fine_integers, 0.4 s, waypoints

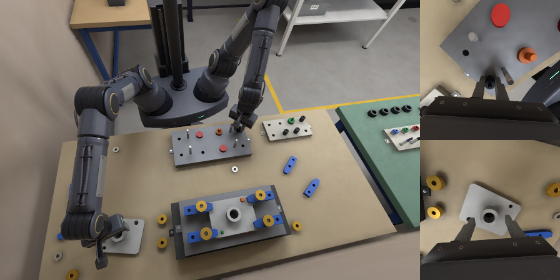R 611 -390 64, 0 0 -100, 14 -99 0, 68. L 345 184 50, 0 0 -100, -80 -59 0, 21. Base. Camera 769 -155 833, -45 21 -87, 34 94 6
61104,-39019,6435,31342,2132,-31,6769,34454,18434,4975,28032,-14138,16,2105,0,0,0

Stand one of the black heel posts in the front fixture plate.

61148,-39040,6412,31349,2133,-35,6769,34417,18459,4848,28095,-14132,20,3405,7,-10,5
